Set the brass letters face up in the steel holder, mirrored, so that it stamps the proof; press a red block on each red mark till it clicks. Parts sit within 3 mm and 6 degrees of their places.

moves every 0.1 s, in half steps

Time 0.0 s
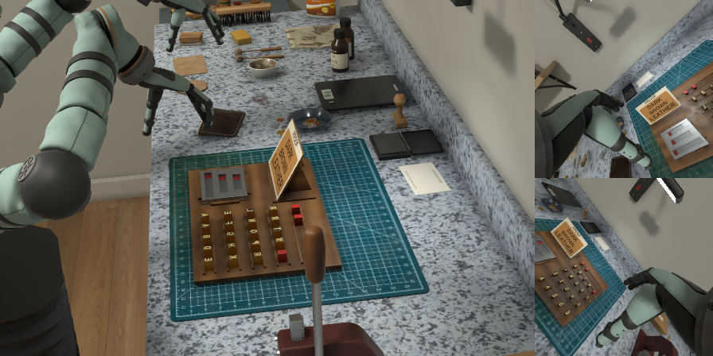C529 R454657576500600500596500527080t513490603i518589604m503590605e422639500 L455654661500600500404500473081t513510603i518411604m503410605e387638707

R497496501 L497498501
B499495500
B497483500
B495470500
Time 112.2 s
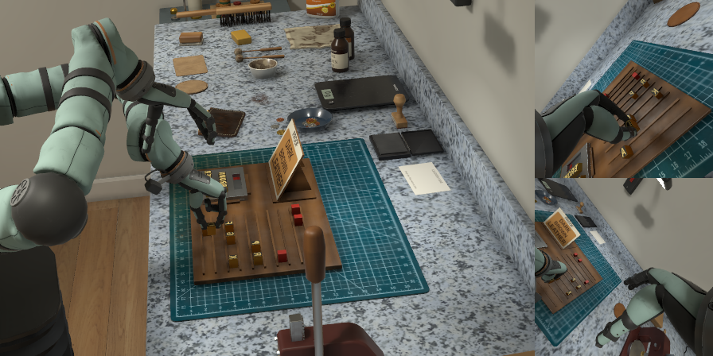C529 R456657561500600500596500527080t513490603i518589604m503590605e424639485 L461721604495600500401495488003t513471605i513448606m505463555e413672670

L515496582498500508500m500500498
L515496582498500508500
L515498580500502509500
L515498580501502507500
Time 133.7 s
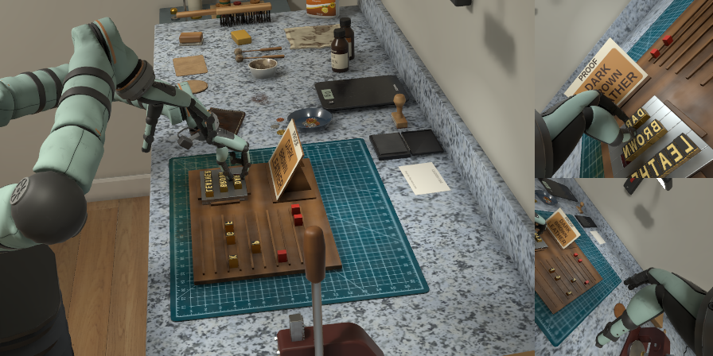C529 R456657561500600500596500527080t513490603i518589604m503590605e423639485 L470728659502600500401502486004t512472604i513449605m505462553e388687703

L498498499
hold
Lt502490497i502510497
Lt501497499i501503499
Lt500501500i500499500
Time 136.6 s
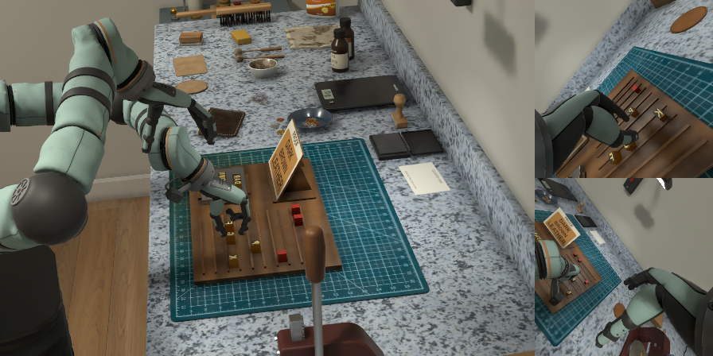C529 R456657561500600500596500527080t513490603i518589604m503590605e423639485 L471723595499600500401499490010t512477605i513445605m505463562e415683661

L498502443
L497500464
L497498485
L497498498
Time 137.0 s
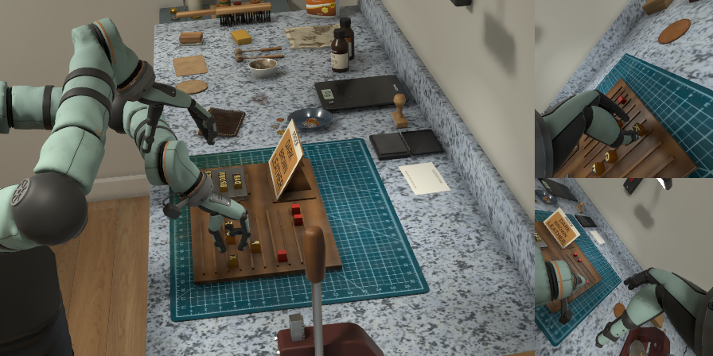C529 R456657561500600500596500527080t513490603i518589604m503590605e424639485 L471724586499600500401499490010t512477605i513445605m505463562e417683652

hold
hold
hold
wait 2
L498494503
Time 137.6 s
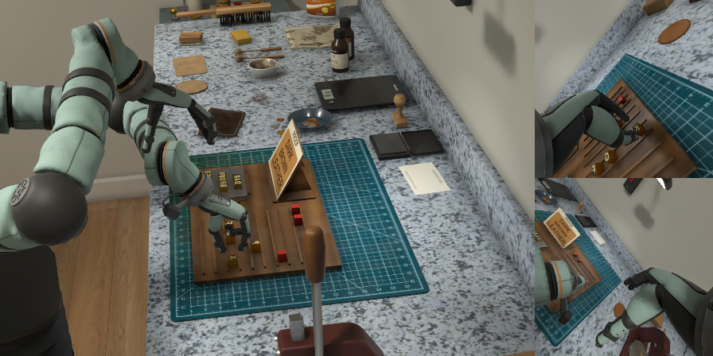C529 R456657561500600500596500527080t513490603i518589604m503590605e423639485 L471724586500600500401500490010t512477605i513445605m505463562e417683652

hold
L497496501
hold
hold
L497512501500498500500t501502500i500498500
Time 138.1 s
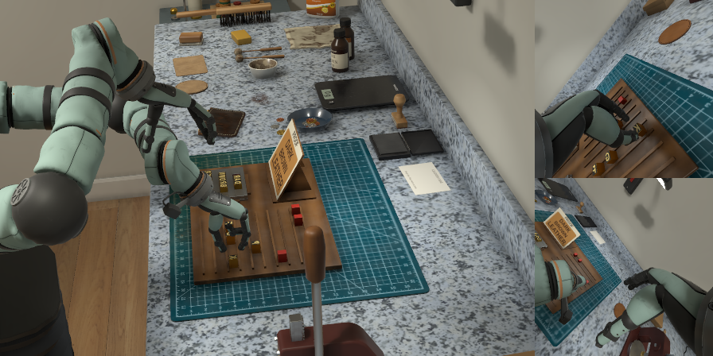C529 R456657561500600500596500527080t513490603i518589604m503590605e423639485 L471724586500600500401500490010t512477605i513445605m505463562e417683652

L497528501500496500500
L497524501
L497512501
L497504501
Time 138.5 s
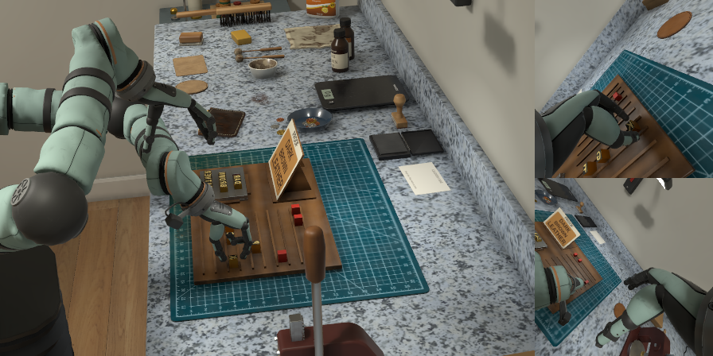C529 R456657561500600500596500527080t513490603i518589604m503590605e424639485 L471729586500600500401500488013t513479605i513443605m505463562e416686652

hold
hold
hold
Lt500493500i500505500
hold
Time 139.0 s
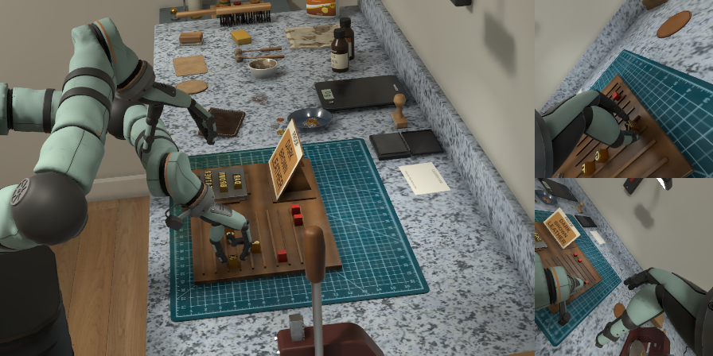C529 R456657561500600500596500527080t513490603i518589604m503590605e423639485 L471729586500600500401500488010t513476605i513445605m505463562e416686652

Lt500493500i500505500
Lt500494500i500505500
Lt500497499i500502499
Lt500492497i501507497m500500499
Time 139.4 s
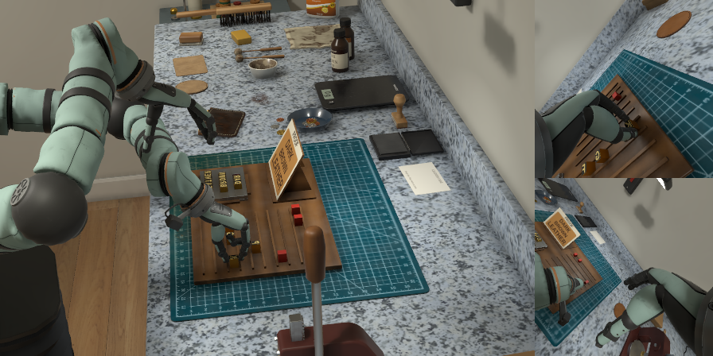C529 R456657561500600500596500527080t513490603i518589604m503590605e423639485 L471729586500600500401500488005t513473605i513447606m505463562e416686652

Lt501487495i502512495m500500497
Lt501485495i502513496
L497488501t501486495m500500497
L497472501m500500497
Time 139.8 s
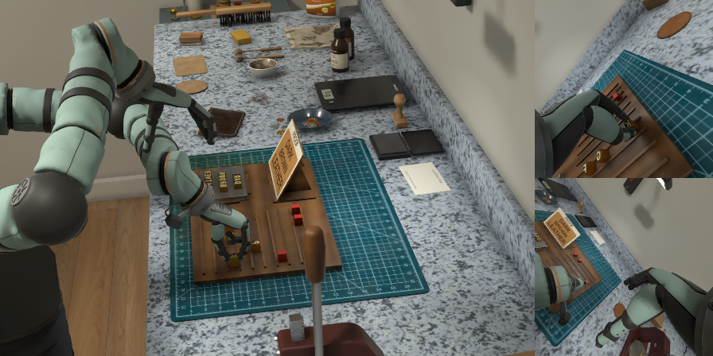C529 R456657561500600500596500527080t513490603i518589604m503590605e424639485 L471728586500600500401500488003t513471604i513448605m505463559e416686652

L496462507
L497462517499500502500i502514495m500500497
L497470537500500504500
L497482563499500506500
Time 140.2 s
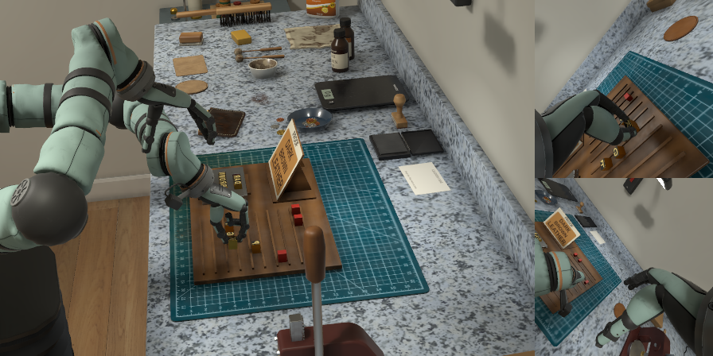C529 R456657561500600500596500527080t513490603i518589604m503590605e424639485 L471721591498600500401498488003t513471604i513448605m506463556e416682655

L497490581498500508500t501488496m500500498
L496496592500502509500
L496498597501502507500
L498498597499500506500m500500498
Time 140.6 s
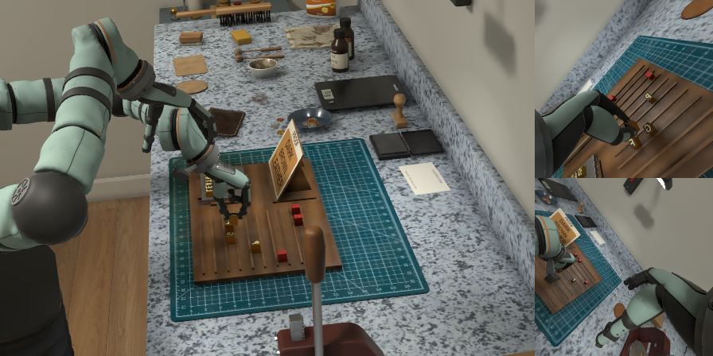C529 R456657561500600500596500527080t513490603i518589604m503590605e423639485 L470721611492600499401492489003t513471604i513448605m506463554e412683671

L496496597500500509500
L496496597500500509500
L498498597501500507500
L498496597501500507500
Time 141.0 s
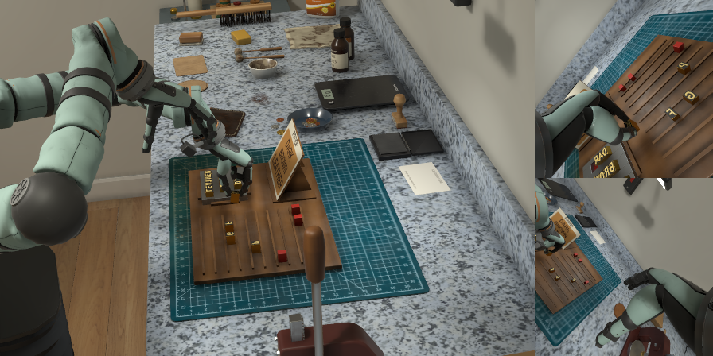C529 R456657561500600500596500527080t513490603i518589604m503590605e423639485 L470721633486599498402486489003t513471604i513448605m506463553e405683686

L496496597501500507500
L498496597499500506500
L498498593498502508500
L497500586500502509500
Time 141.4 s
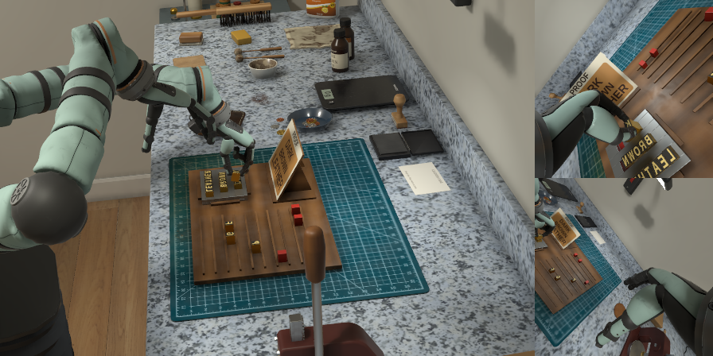C529 R456657561500600500596500527080t513490603i518589604m503590605e423639485 L470721654481598497402480491003t513471604i513448605m506463553e397683696

L497500570502500505500
L497502546
L497498526
hold
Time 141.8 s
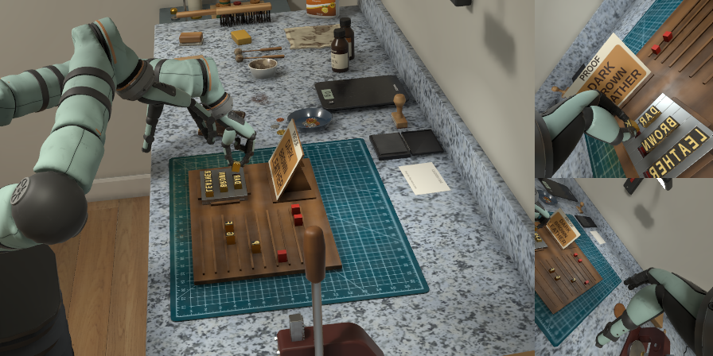C529 R456657561500600500596500527080t513490603i518589604m503590605e423639485 L470722663479598498403479490003t513471604i513448605m506463553e393683699

hold
L498498499
hold
L497504498501498498500
L495516497501496494500
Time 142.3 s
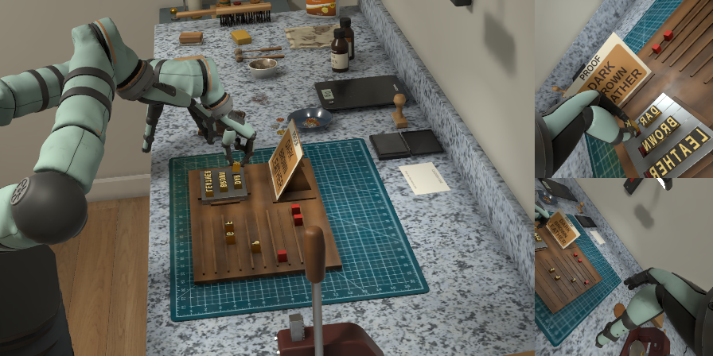C529 R456657561500600500596500527080t513490603i518589604m503590605e423639485 L470722663479598498403479490003t513471604i513448605m506463553e393683699

L495520497501496494500
L497514498
L498508499
L503502499
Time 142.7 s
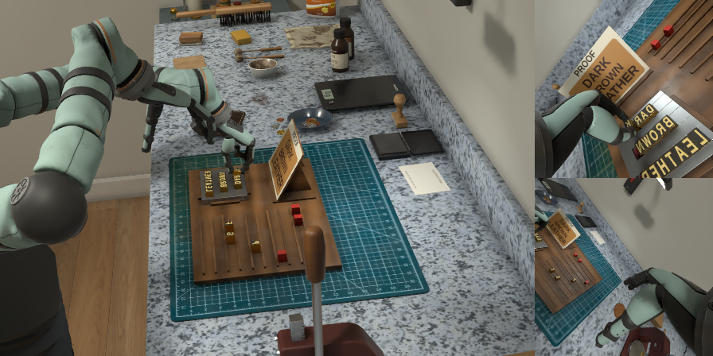C529 R456657561500600500596500527080t513490603i518589604m503590605e423639485 L470726662482598498402482488003t513471604i513448605m506463553e392686700

L501500498501500494500
L495502497503500483500
L490504497502500476500
L489506496502500471500
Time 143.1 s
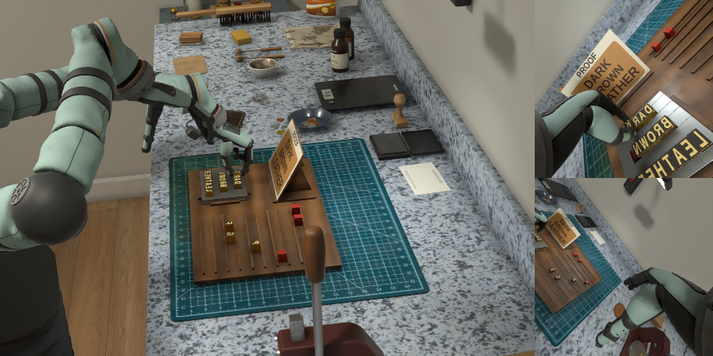C529 R456657561500600500596500527080t513490603i518589604m503590605e423639485 L470727662493600500401493488004t513472604i513449605m506463553e389688702

L490504497501500478500
L494500499501500489500
hold
L498498499
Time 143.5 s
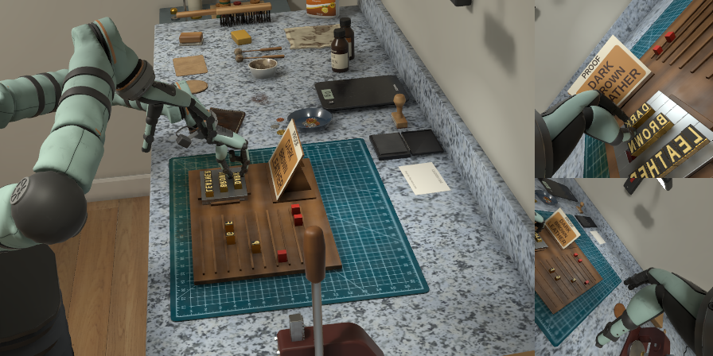C529 R456657561500600500596500527080t513490603i518589604m503590605e423639485 L469728662503600501401503488004t513472604i513449605m506463553e385691704

hold
hold
Lt501490497i502510497
Lt500497499i500503499
Lt500501500i500499500
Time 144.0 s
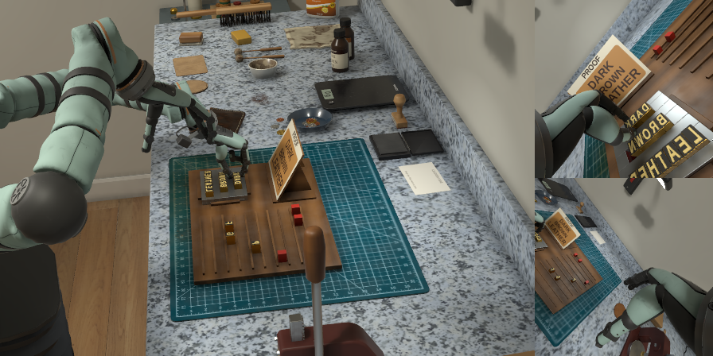C529 R456657561500600500596500527080t513490603i518589604m503590605e423639485 L469728662503600501401503488005t513472604i513448605m506463553e385691704

Lt500501500i500499500
Lt500502500i500498500
Lt500503500
Li500499500
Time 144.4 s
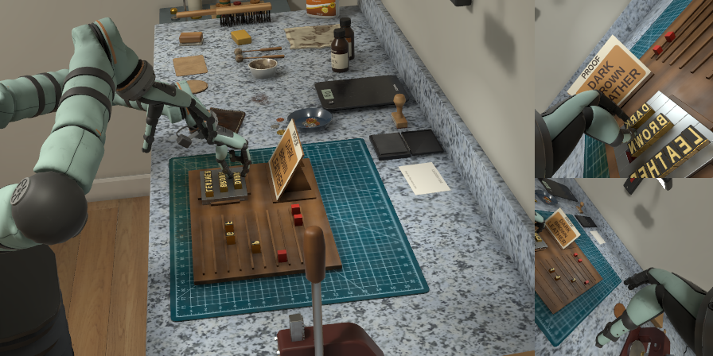C529 R456657561500600500596500527080t513490603i518589604m503590605e423639485 L470728662503600501401503488006t512473604i513446605m506463553e386690704

Lt500504500
L497496501
L497486501t500505501
L497476498
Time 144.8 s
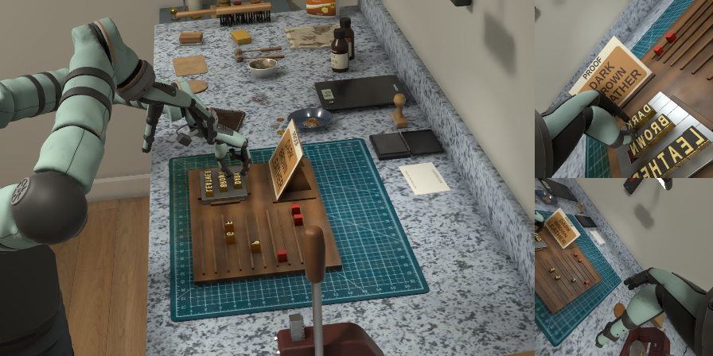C529 R456657561500600500596500527080t513490603i518589604m503590605e423639485 L469727662503600501401503488009t512476604i513445605m506463553e386690704

L492472491t500502501
L486474480
L479482456499502502500t500499500m500501504
L480490434m500501506
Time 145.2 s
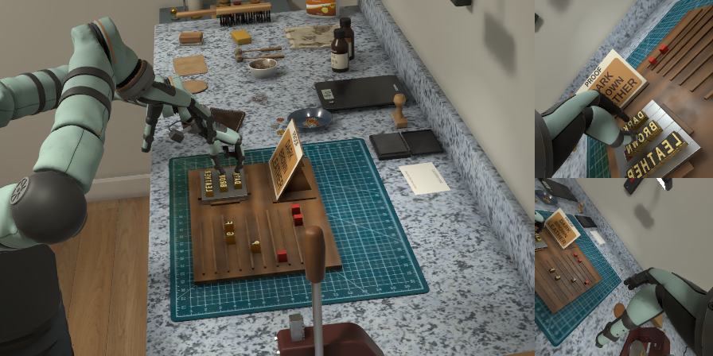C529 R456657562500600500596500527080t513490603i518589604m503590605e423639485 L466723655502600500401502488010t512477605i513445605m506463555e387688704

L503496421m500500507
L532498419499500502500m500500505
L557498429m500500504
L573496440499502502500i500499500
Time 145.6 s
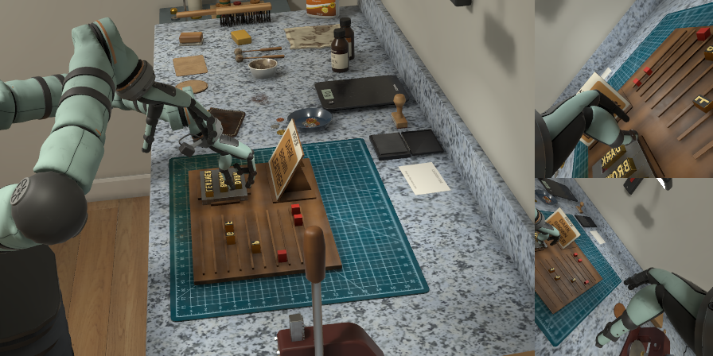C529 R456657561500600500596500527080t513490603i518589604m503590605e423639485 L475723638501600500401501488010t512477605i513445605m506464561e399688692

L582496452
L586496462500502500500
L582500469
L574502475
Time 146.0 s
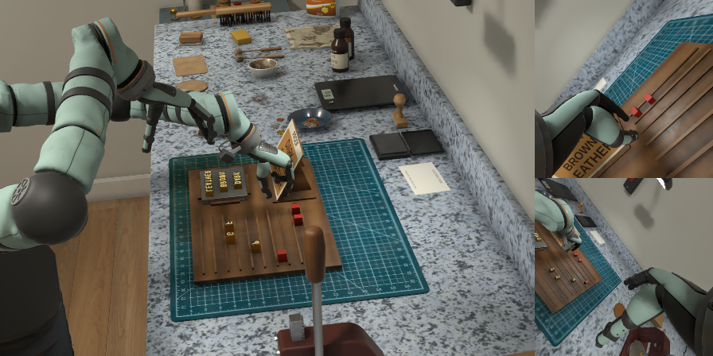C529 R456657561500600500596500527080t513490603i518589604m503590605e423639485 L493723629498600500401498490010t512477605i513444605m506464562e410687674

L555502485
L533500491
L514498499
L502498504
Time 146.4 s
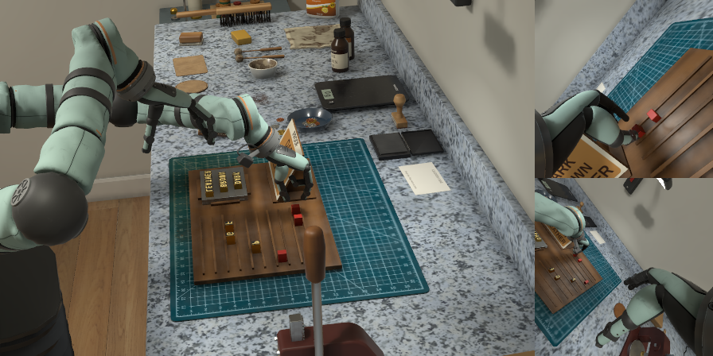C529 R456657561500600500596500527080t513490603i518589604m503590605e423639485 L500724627499600500401499490010t512477605i513444605m506464562e414686665

hold
hold
L496514502500496500500t501502500i500498500
L495528502500492500500
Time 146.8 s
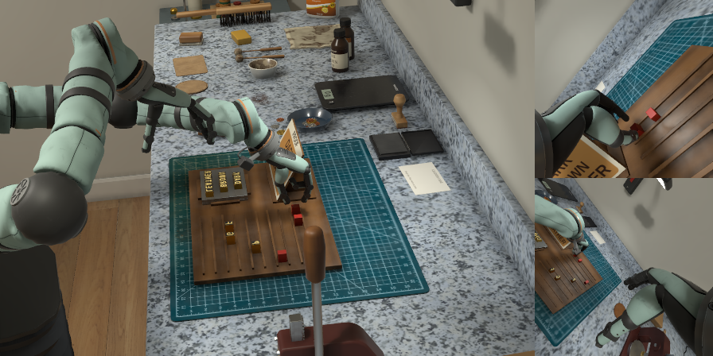C529 R456657561500600500596500527080t513490603i518589604m503590605e423639485 L500726628500600500401500488011t513477605i513443605m506464562e414687665

L495524502t500502500
L496514502
hold
hold
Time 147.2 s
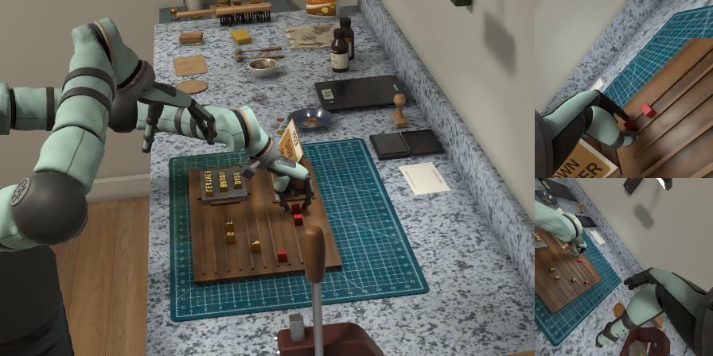C529 R456657561500600500596500527080t513490603i518589604m503590605e423639485 L500730628500600500401500486013t513479605i513442605m506464562e413689665

hold
Lt500494500i500505500
hold
Lt500494500i500505500
Lt500494500i500506500
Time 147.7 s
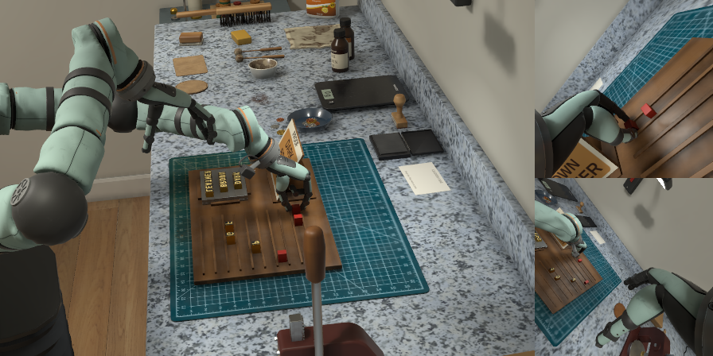C529 R456657561500600500596500527080t513490603i518589604m503590605e423639485 L500730628500600500401500486006t513474605i513447606m506464562e413689665

Lt500499500i500504500
Lt501495498i501505498
Lt501490496i502510496m500500498
Lt501485495i502513495m500500497
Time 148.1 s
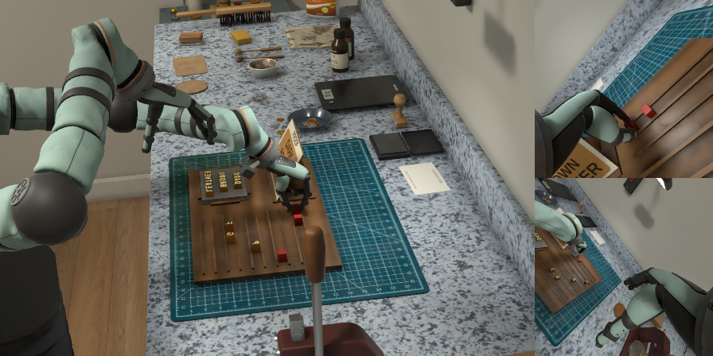C529 R456657561500600500596500527080t513490603i518589604m503590605e423639485 L500730628500600500401500486004t513473604i513449605m506464561e413689665

L497488501
L497474501m500500497
L492464502499500502500m500500497
L483462506
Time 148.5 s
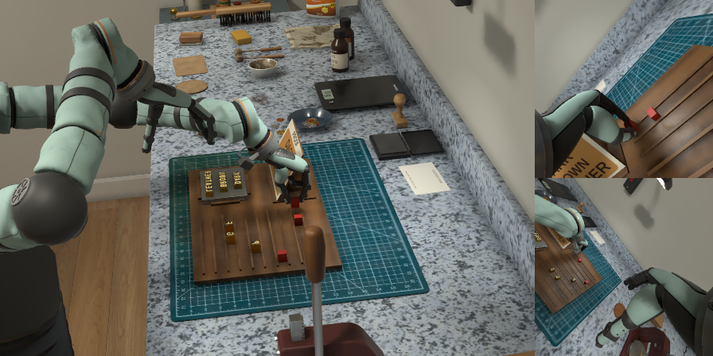C529 R456657561500600500596500527080t513490603i518589604m503590605e423639485 L499724628499600500401499486003t513472604i513449605m506464557e414687665

L463470513500502504500m500500497
L440482521500502509500
L421492529500502509500
L410496536498500508500m500500498e462502575
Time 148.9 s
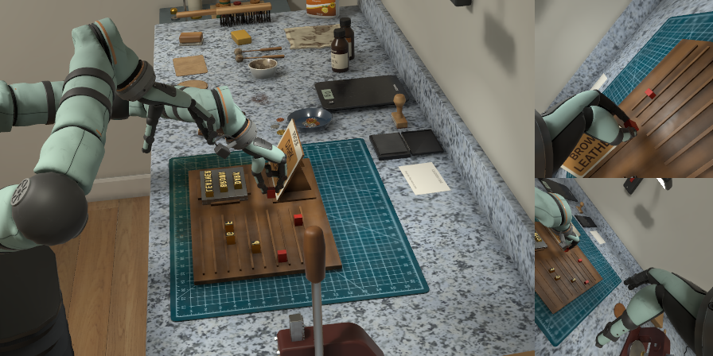C529 R456657561500600500596500527080t513490603i518589604m503590605e423639485 L486721633495600500401495488003t513472604i513449605m506464555e409687676

L406498541497500510500
L405498545498502512500
L409498552499502513500m500499499
L413498556499502511500
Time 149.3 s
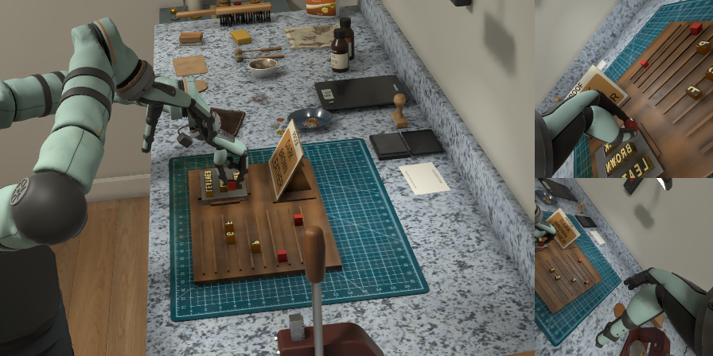C529 R456657561500600500596500527080t513490603i518589604m503590605e423639485 L466721643489599499401488488003t513472604i513449605m506463553e398686693

L421498566499502511500
L433498577498502512500
L451498582498502512500
L473500584499502511500
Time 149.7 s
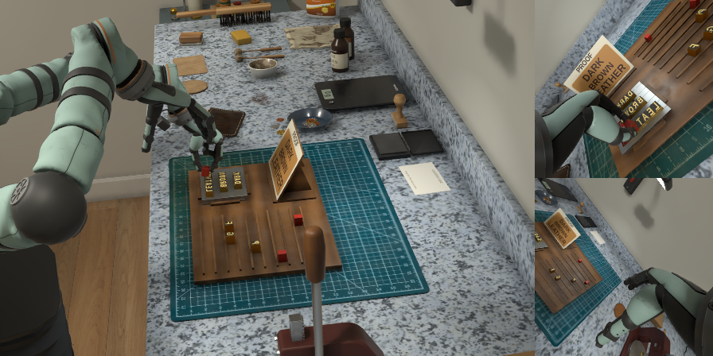C529 R455657561500600500596500527080t513490603i518589604m503590605e423639485 L454721660482598497402482490004t513472604i513449605m506463553e384684707

L493502569501500507500
L504502546
L506498526501500503500
L501498510
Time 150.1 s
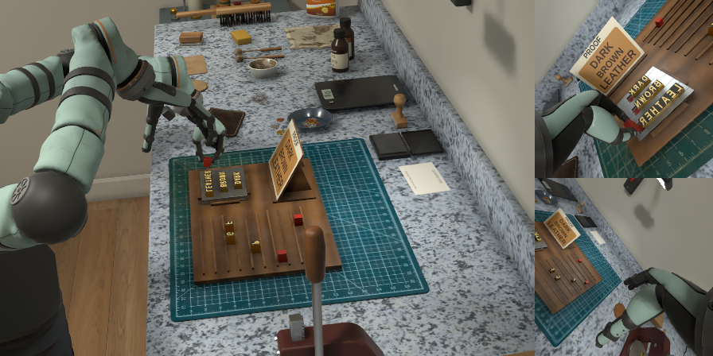C529 R456657562500600500596500527080t513490603i518589604m503590605e423639485 L455722670479598497403479490004t513472604i513449605m506463553e379683709

hold
hold
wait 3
L499498497
hold
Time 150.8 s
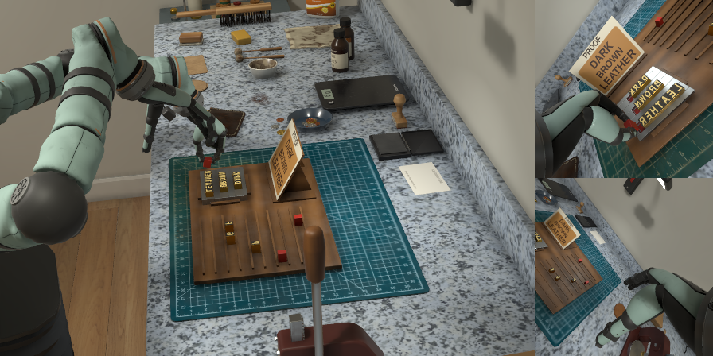C529 R456657561500600500596500527080t513490603i518589604m503590605e423639485 L455722669479598498403478490004t513472604i513449605m506463553e379683709

hold
hold
L496506495504498498500
L495516493506498497500
L497514494
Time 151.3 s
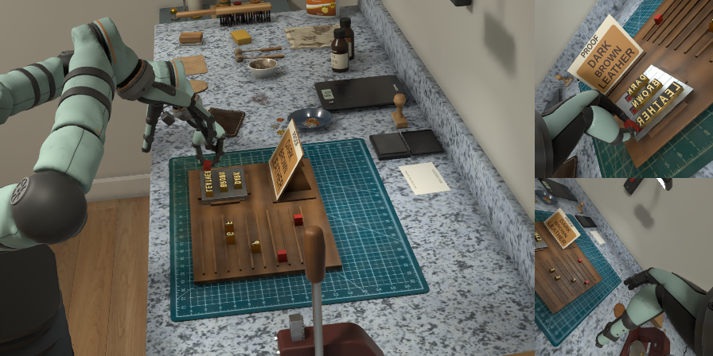C529 R456657561500600500596500527080t513490603i518589604m503590605e423639485 L454725669480598500403480489004t513472604i513449605m506463553e379684709

L498506496
L499502497
L498500499
L498502499
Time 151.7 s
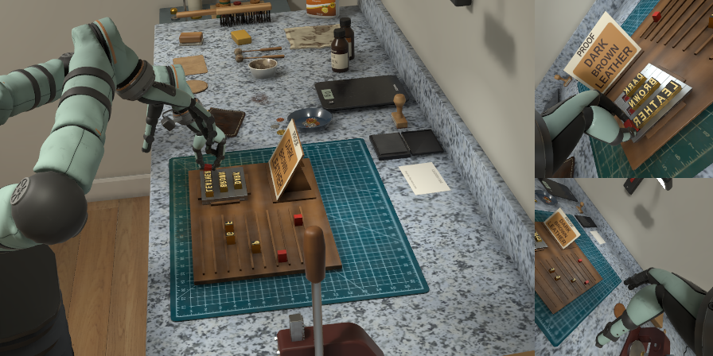C529 R456657561500600500596500527080t513490603i518589604m503590605e423639485 L454726668480598500403480489004t512472604i513449605m506463553e380685709

L498502499
L500500500
L503500499501498498500
L498500499501498489500
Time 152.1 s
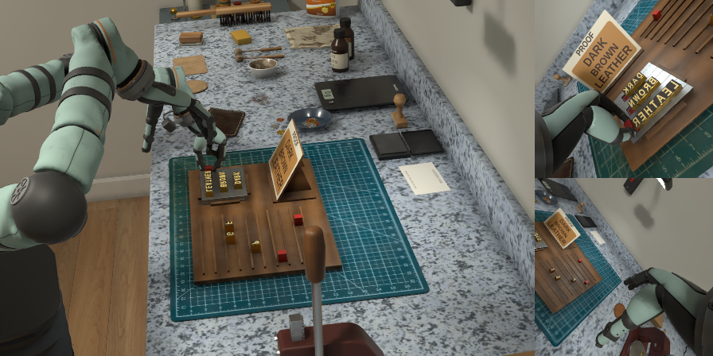C529 R456657561500600500596500527080t513490603i518589604m503590605e423639485 L455727668480598500403481488004t512472604i513449605m506463553e380686709

L494500499502500480500
L490504501503500474500
L488506500504500472500
L491502500503500483500
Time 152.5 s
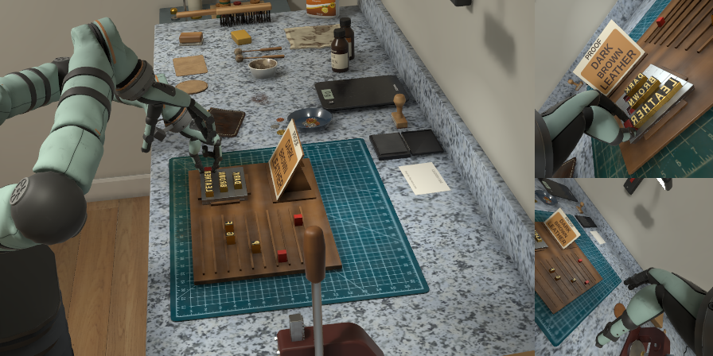C529 R455657561500600500596500527080t513490603i518589604m503590605e423639485 L454728668498600503401498488004t512472604i513449605m506463553e373689712

L497498498501500494500
hold
L498498499
Lt502490497i502510497
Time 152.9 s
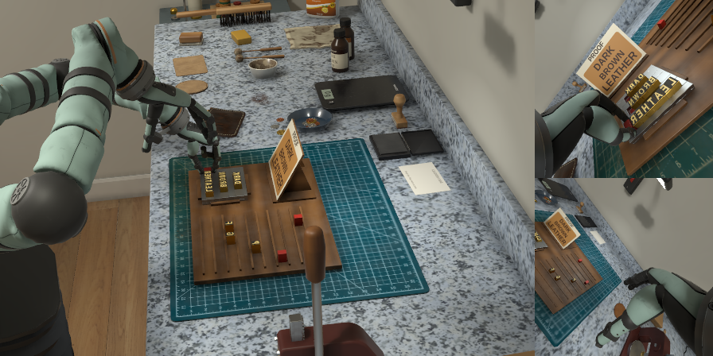C529 R456657561500600500596500527080t513490603i518589604m503590605e424639485 L454728668501600503401501488004t512472604i513449605m506463553e372689712

Lt501497499i501503499
Lt500501500i500499500
Lt500501500
Lt500502500i500498500
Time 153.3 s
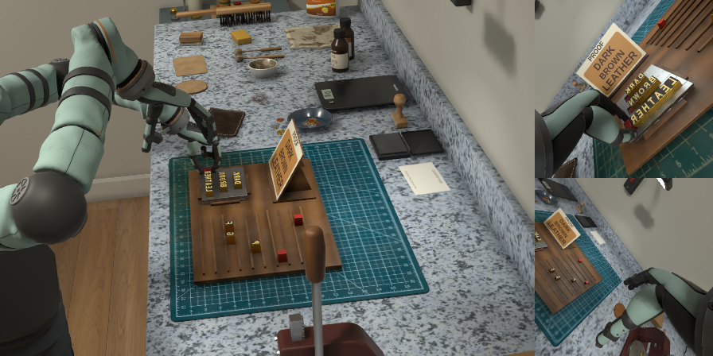C529 R456657561500600500596500527080t513490603i518589604m503590605e424639485 L454728668501600503401501488006t512473604i513447605m506463553e372689712

Lt500502500i500498500
Lt500502500i500498500
Lt500502500m500500501
L498496499m500501505
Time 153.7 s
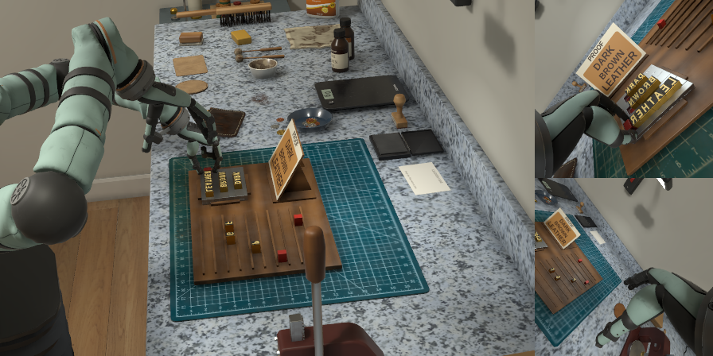C529 R456657561500600500596500527080t513490603i518589604m503590605e423639485 L454728668501600503401501488010t512476604i513445605m506463554e372690712

L498486499m500501506
L499476497m499501506
L500472491m499500504
L506474478m499499503
